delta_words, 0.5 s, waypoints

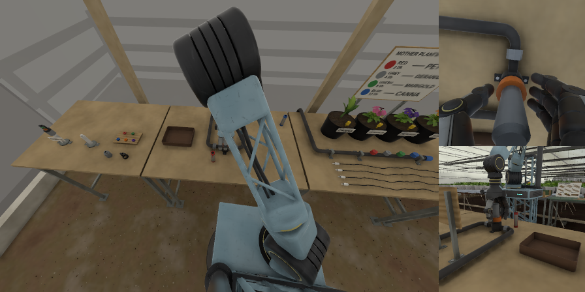R 39 739 566, 0 100 0, -3 0 -100, 72, tips 0 -49 176, 30 46 178, 0 46 178, -30 46 178. Camera 816, 0 81 59, 100 0 0

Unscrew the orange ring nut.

R right 0 tipaway 0 close 33t500518500i500482500m500481500r500481500
